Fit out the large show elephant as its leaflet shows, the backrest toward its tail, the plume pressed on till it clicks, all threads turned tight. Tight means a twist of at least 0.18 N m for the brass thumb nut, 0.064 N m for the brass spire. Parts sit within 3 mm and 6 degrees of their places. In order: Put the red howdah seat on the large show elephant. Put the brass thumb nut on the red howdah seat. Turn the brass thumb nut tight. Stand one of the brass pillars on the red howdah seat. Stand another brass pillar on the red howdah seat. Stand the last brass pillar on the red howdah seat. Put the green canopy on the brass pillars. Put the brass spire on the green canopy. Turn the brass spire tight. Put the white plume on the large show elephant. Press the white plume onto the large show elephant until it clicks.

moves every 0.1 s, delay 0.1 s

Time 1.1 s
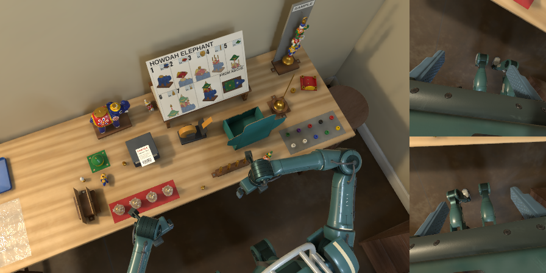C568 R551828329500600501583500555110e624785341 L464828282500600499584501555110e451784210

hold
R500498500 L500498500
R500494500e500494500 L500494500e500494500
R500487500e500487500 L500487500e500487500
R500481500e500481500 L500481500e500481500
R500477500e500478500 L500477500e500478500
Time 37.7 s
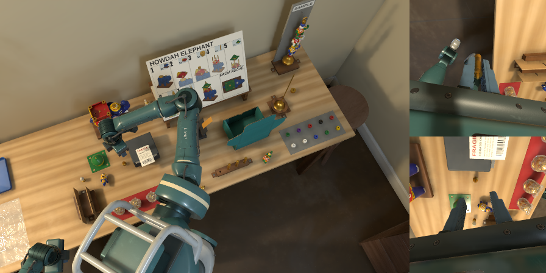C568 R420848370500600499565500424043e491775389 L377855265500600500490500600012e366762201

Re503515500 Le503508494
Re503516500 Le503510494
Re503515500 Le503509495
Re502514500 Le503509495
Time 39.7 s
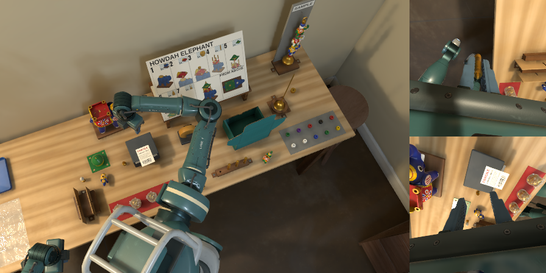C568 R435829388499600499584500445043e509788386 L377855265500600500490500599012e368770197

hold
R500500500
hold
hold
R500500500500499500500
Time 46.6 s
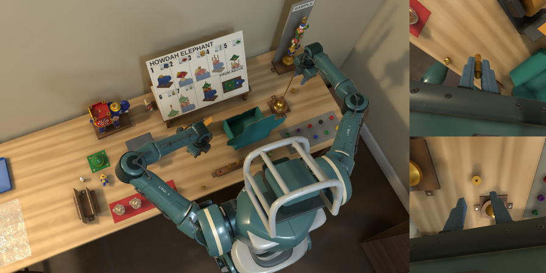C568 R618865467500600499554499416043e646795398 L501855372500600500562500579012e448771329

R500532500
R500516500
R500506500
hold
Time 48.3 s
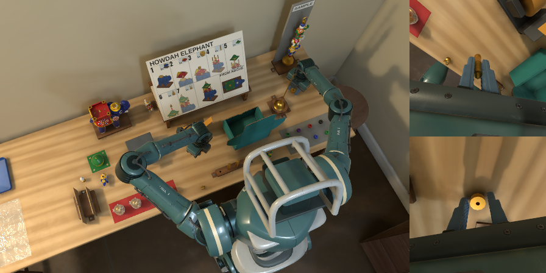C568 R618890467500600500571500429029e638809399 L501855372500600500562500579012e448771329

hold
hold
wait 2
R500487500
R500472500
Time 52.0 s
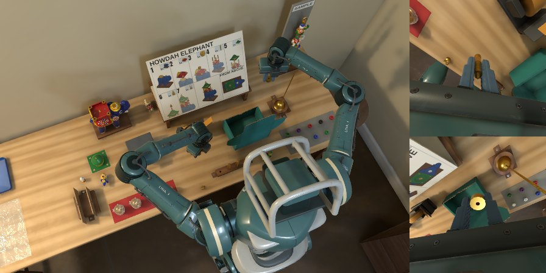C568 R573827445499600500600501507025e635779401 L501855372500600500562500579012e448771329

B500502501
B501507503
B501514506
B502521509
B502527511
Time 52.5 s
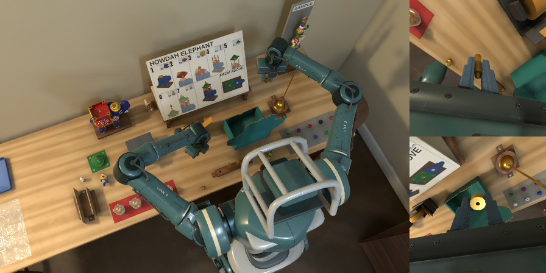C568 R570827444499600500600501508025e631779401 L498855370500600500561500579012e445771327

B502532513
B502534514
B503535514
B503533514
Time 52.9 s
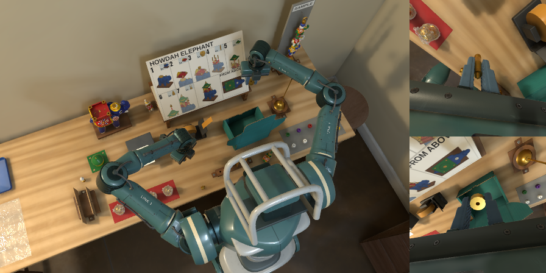C568 R552827440499600500599501512025e616779399 L483855364500600500558500581012e432771319

B502530513
B502525511
B502519508
B501512505
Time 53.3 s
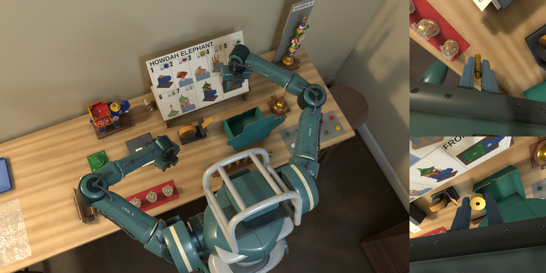C568 R534826435499600500599501515025e599779397 L469855357500600500555500583012e419771310

hold
B501505502
B502510505
B503519508
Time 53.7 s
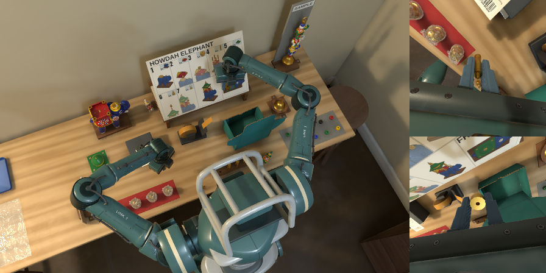C568 R530826434499600500599501516025e595779396 L465855355500600500554500584012e415771308

B504525511
B505531513
B506534515
B506535516
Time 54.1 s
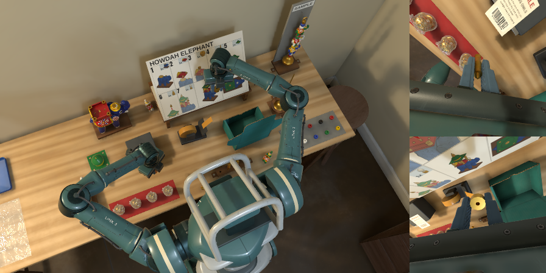C568 R516827431499600500598501519025e582779395 L454855350500600500552500586012e405771301

B506533515
B505531514
B504526512
B503520509
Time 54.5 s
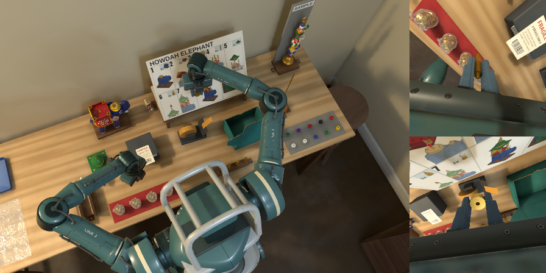C568 R496827426499600500597501523025e564779393 L437855342500600500548500588012e391771291

B502513506
B501507503
B502505502
B503509504
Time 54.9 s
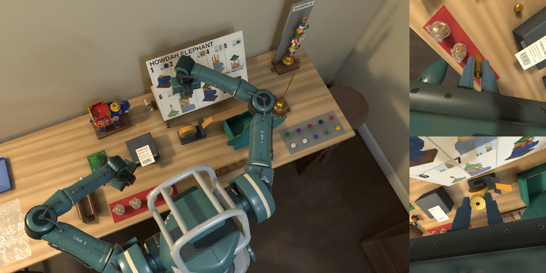C568 R487827423499600500597501525025e555779391 L430855338500600500546500589012e385771286

B505517507
B506525510
B508530513
B509533515
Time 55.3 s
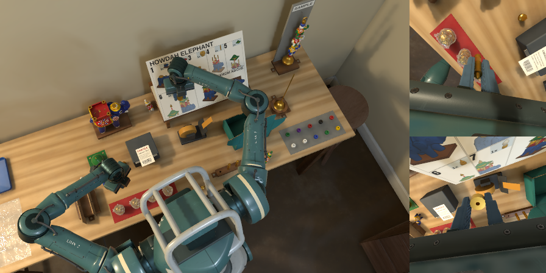C568 R478827421499600500596501527025e547779390 L423855335500600500545500589012e378771282

B509534515
B509534514
B508530513
B507525511
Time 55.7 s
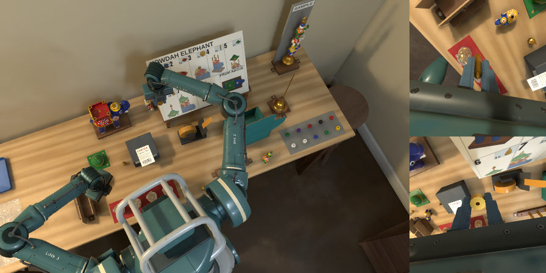C568 R460827416499600500595501531025e528779387 L408855328500600500541500591012e364771272

B505519508
B503512505
B501505502
B502505502
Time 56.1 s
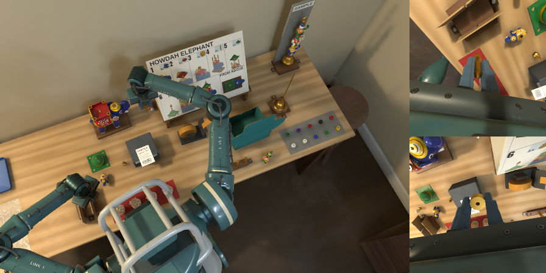C568 R446827411499600500594501534025e517779385 L396855321500600500538500592012e356771266

B505511505
B508520509
B510527511
B511531513
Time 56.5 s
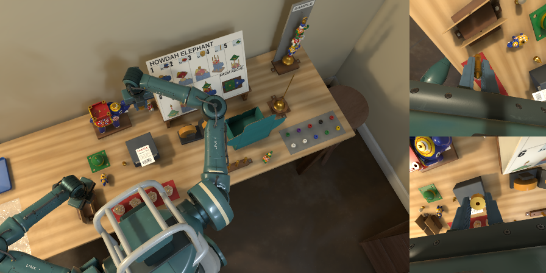C568 R440827409499600500594501535025e511779385 L391855319500600500537500593012e351771263

B512534514
B512534514
B512532514
B511528512
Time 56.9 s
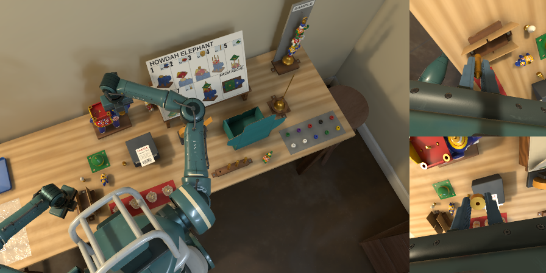C568 R420827403499600500592501539025e492779381 L375855311500600500533500594012e338771253

B509523510
B506517507
B503508504
hold
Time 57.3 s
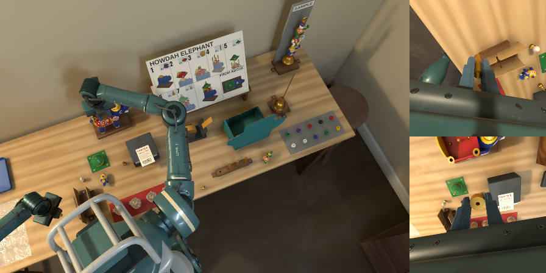C568 R405827398499600500591501541025e478779379 L363855305500600500531500595012e328771246

hold
hold
hold
hold
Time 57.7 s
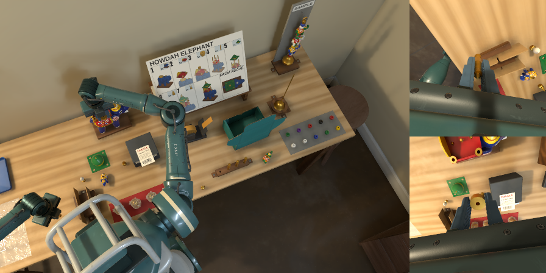C568 R405827398499600500591501541025e478779379 L363855305500600500530500595012e328771246

hold
R499501501
R495507507
R490514515
R484522523
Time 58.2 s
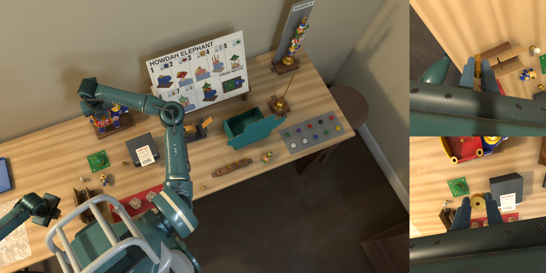C568 R404828399499600500591501542025e477779378 L363855304500600500530500595012e327771246

R480527528
R479530531
R480530530501499500500
R484524524
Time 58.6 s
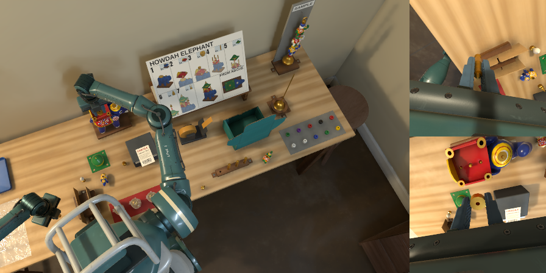C568 R397838410500600499591501542025e465785377 L363855304500600500530500595012e327771246

R488517517
R493508510
R498503504500500500500
hold
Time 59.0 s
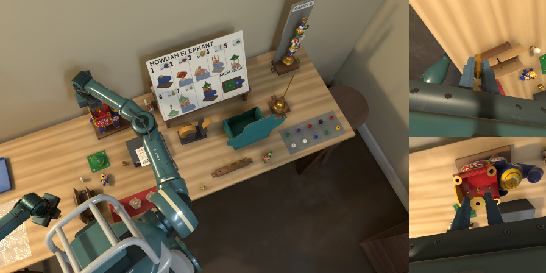C568 R392846417500600500591500542025e453789373 L363855304500600500530500595012e327771246

hold
hold
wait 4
R501504501499500500500
R501508502497500499500
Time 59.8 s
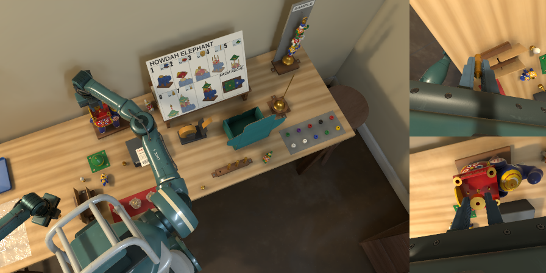C568 R392846418500600500591500542025e452789373 L363855304500600500530500595012e327771246

R500511501
R500510500
R500509500
R500508500
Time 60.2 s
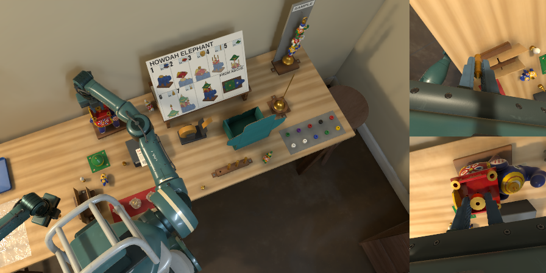C568 R392849418501600497591500543025e449792372 L363855304500600500530500595012e327771246

R500505500
R500502500
hold
hold
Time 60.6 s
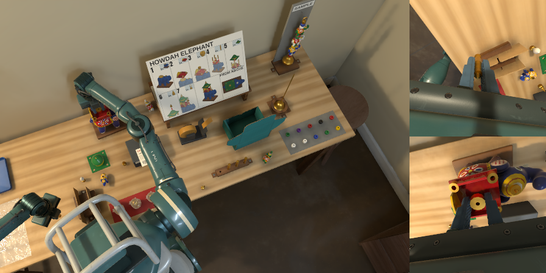C568 R392851418501600497591500542025e449793372 L363855304500600500530500595012e327771246

R500501500500522499500
R500501500500544498500
R500501500500554498500
R500501500500555497500
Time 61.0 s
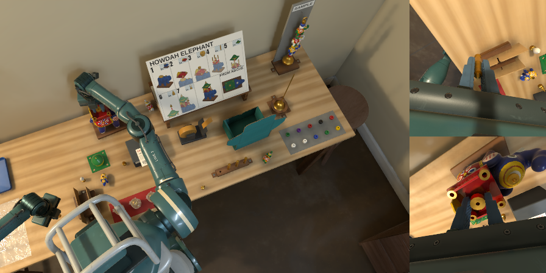C568 R392851418501600497599500514025e449793372 L363855304500600500530500595012e327771246

R500501500500554497500
R500501500500555497500
R500500500500555497500
R500500500500555497500
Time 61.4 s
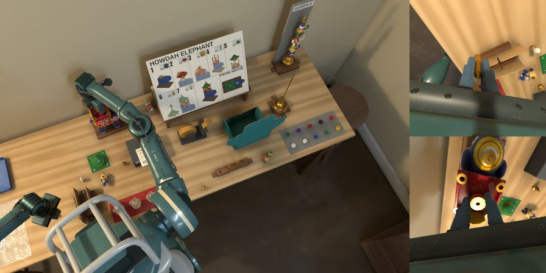C568 R392852418500600497573498432025e450793372 L363855304500600500530500595012e327771246

R500500500500555497500
R499500500499555497500
R499500501499555497500
R499500500499555497500
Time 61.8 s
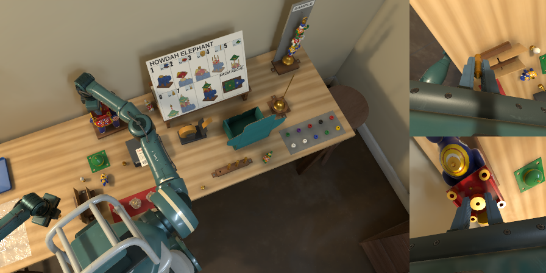C568 R392852418500600498503498400025e450793372 L363855304500600500530500595012e327771246

R500500500500555497500
R499500501500555497500
R499500501500555498500
R499500501501555498500
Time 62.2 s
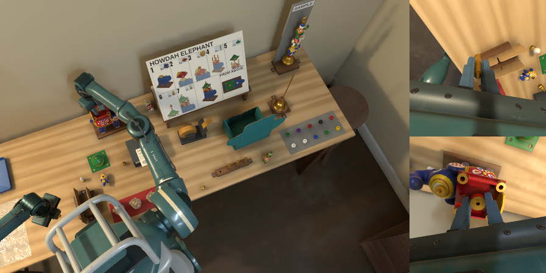C568 R392852418501600497432499427025e449793372 L363855304500600500530500595012e327771246

R500500501501555497500
R500500501500555497500
R500500501500555497500
R500500501500555497500
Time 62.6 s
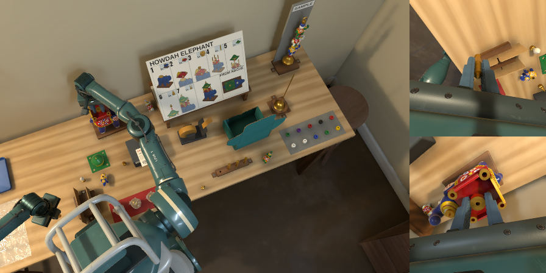C568 R392852418501600497400500497025e449792372 L363855304500600500530500595012e327771246

R500500501500555497500
R500500501500555496500
R500500501500555496500
R500500501500555496500
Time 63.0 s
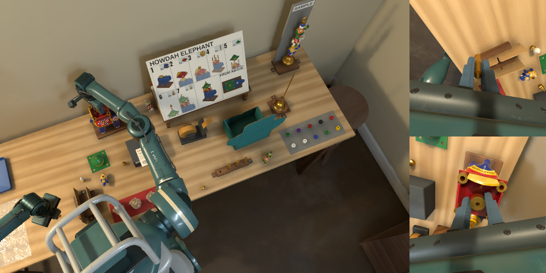C568 R392852418500600497427502569025e449792372 L363855304500600500530500595012e327771246

R500500501500555497500e498496499 Le500500500
R500500501500555497500
R500500500500555497500
R500500501499551497510
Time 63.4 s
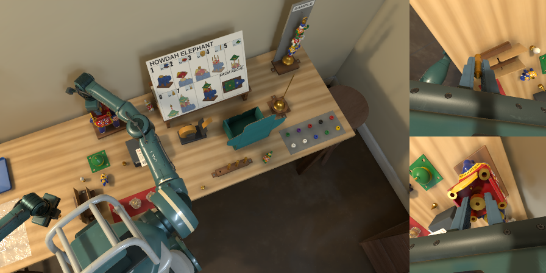C568 R392852418501600498498502600025e449791372 L363855304500600500530500595012e327771246

R500500501499533498508
R500500500500513499500
hold
R501499500500496501500
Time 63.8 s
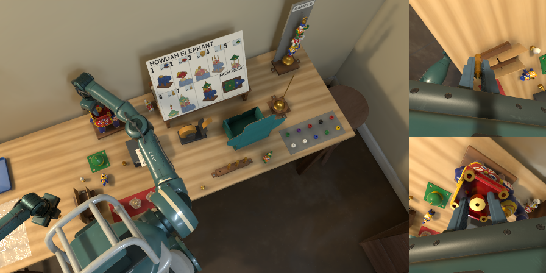C568 R392852418501600497537502593033e448791371 L363855304500600500530500595012e327771246

R501500500500478501500
R500500500500457502500
R499500500500446503500
R500500500499445503500
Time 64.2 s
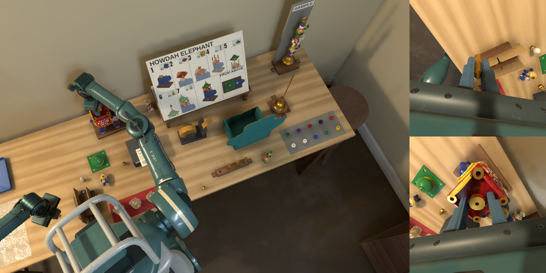C568 R392852418501600497497503600033e449791371 L363855304500600500530500595012e327771246

R501500500500445503500
R500500500500444503500
R500499501500444503500
R499500500500444502500
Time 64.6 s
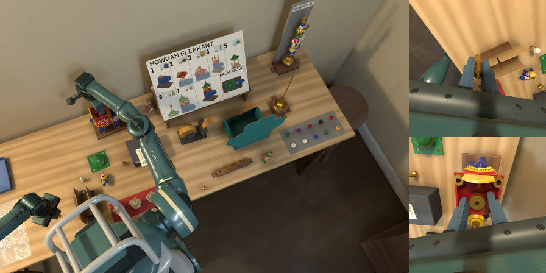C568 R392852418500600497426502567033e449792372 L363855304500600500530500595012e327771246

R500500500500444502500
R500500499500444503500
R500500500500444503500
R500500500500444503500
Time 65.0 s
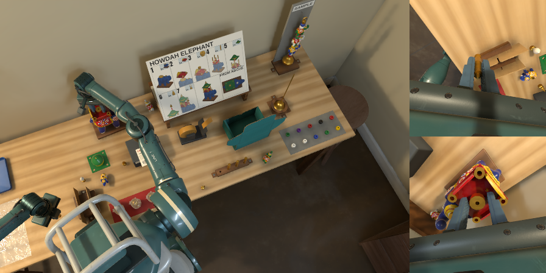C568 R392852418501600497400501493033e449792371 L363855304500600500530500595012e327771246

R500500500500444503500
R500500500500444503500
R501501501500444503500
R500501500500445503500
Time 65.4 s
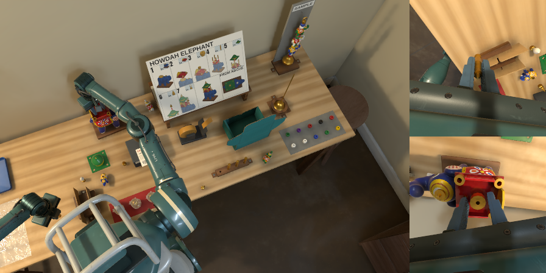C568 R392852418501600497436498423033e449792372 L363855304500600500530500595012e327771246

R500500500500444503500
R500499500500444503500
R500500500500444502500
R500500500500444502500
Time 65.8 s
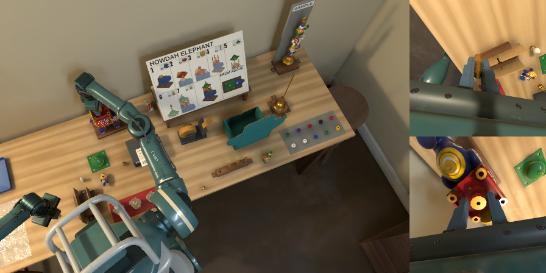C568 R392852418500600497511497401033e450793372 L363855304500600500530500595012e327771246

R500500500500444503500
R500500500500444503500
R500500500500444503500
R499500500500444503500
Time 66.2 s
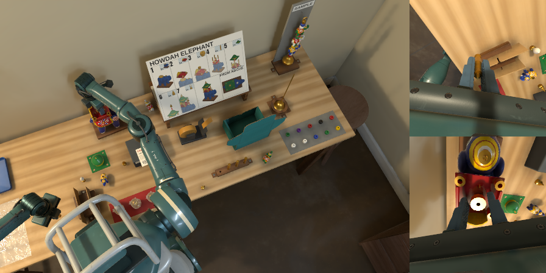C568 R392852418501600498579498439033e450793372 L363855304500600500530500595012e327771246

R500500500500444502500
R500500500500448502500
R500500500499467501500
R500500500499487501500
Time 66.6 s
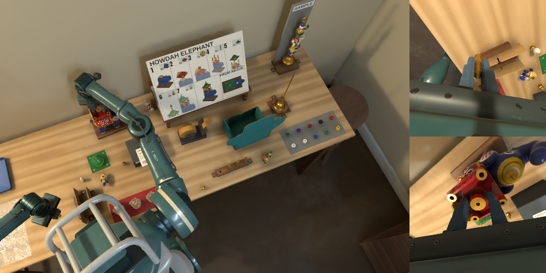C568 R392852418501600497599500510033e450793372 L363855304500600500530500595012e327771246

hold
R500500500500500500484
hold
hold
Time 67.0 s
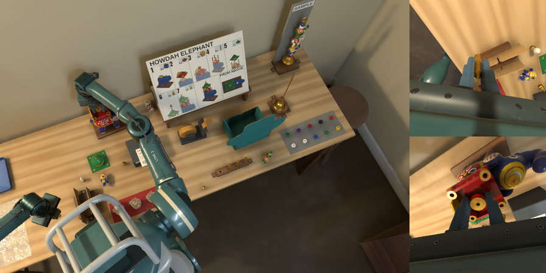C568 R392852418500600497599500515029e449793371 L363855304500600500530500595012e327771246

R500500500
hold
R500500500500500500493
R500500500500500500504
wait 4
R500500500501522499500
R500500500501545498500
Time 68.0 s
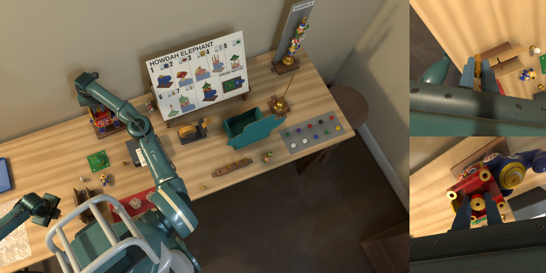C568 R392852418501600497599500512024e449793371 L363855304500600500530500595012e327771246

R500500500500555497500
R500500500500556497500
R500500500500556497500
R500500500500556497500
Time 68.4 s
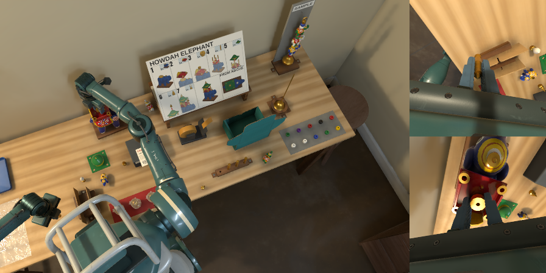C568 R392852418500600497579498439024e450793372 L363855304500600500530500595012e327771246

R499500500500556497500
R499500500500556497500
R499500500500556497500
R499500500499556497500e496496498
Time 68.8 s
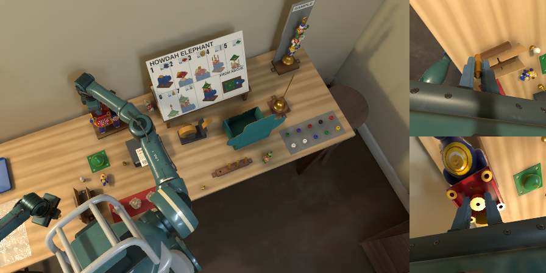C568 R392852418501600498511498401024e450793372 L363855304500600500530500595012e327771246

R499500501499556497500
R499500501500556497500
R499500501500556497500
R499500501501556498500
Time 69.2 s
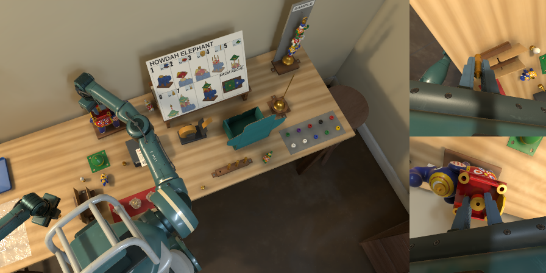C568 R392852418502600497436499423024e449792371 L363855304500600500530500595012e327770246

R499500501501557498500
R499500502501557498500
R500500502500556497500
R500500501500556497500
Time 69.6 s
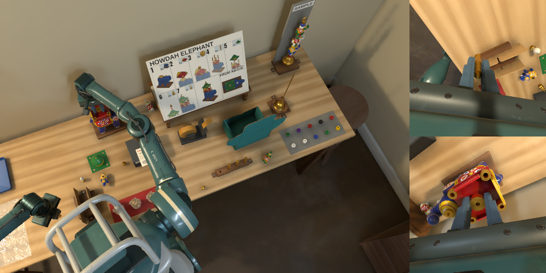C568 R392852418500600497400500493024e449792372 L363855304500600500530500595012e327770246

R500500501500556497500
R500499501500556496500
R500499501500556496500
R501499501500557496500
